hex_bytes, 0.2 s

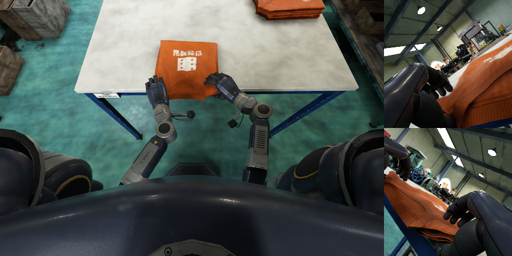R 78 542 396, -53 67 53, -47 -74 47, 40, tips 15 20 124, 21 74 125, 4 74 125, -13 74 122, -28 76 109. L -134 542 398, -20 67 72, 17 74 -64, 40, tips 15 -19 124, 21 -74 125, 4 -74 125, -13 -74 122, -28 -76 109. Base. Head 0 69. Camera 1362, 0 93 36, 100 0 0

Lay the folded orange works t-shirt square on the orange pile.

7F97EE81387C8038029F380080C8008007DC7FF8007E77FF80080880080080880080480D8147A08067F9A367FE7EA80080081280080081D7FF8007FA7FC7FF7FA800800800800800800
